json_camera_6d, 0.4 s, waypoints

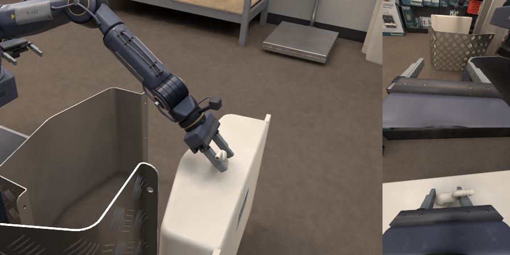R 87 84 1077, 62 76 22, -33 51 -80, 53. L -679 -290 1732, 76 53 -38, -62 40 -67, 110. Camera 1198, 5 -83 -56
{"right": {"position": [0.087, 0.084, 1.077], "rotation": [0.713, -0.416, -0.564, -0.334, 0.506, -0.795], "gripper": 0.053}, "left": {"position": [-0.679, -0.290, 1.732], "rotation": [0.200, -0.747, -0.633, -0.622, 0.403, -0.671], "gripper": 0.110}}

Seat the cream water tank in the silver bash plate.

{"right": {"position": [0.029, 0.043, 1.102], "rotation": [0.701, -0.404, -0.588, -0.356, 0.516, -0.779], "gripper": 0.043}, "left": {"position": [-0.679, -0.290, 1.732], "rotation": [0.199, -0.748, -0.633, -0.621, 0.404, -0.672], "gripper": 0.110}}
